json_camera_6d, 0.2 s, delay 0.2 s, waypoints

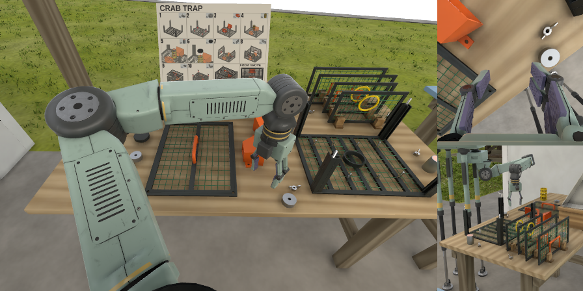R 135 76 595, 0 72 69, 72 48 -51, 66. Base. Head -24 44. Camera 549, 0 -72 -69
{"arm": {"position": [0.135, 0.076, 0.595], "rotation": [0.698, -0.497, 0.515, 0.716, 0.482, -0.505], "gripper": 0.066}, "base": [0.000, 0.000, 0.000], "head": [-0.420, 0.766]}

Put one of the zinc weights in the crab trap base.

{"arm": {"position": [0.193, 0.102, 0.566], "rotation": [0.700, -0.496, 0.515, 0.715, 0.484, -0.505], "gripper": 0.066}, "base": [0.000, 0.000, 0.000], "head": [-0.436, 0.767]}
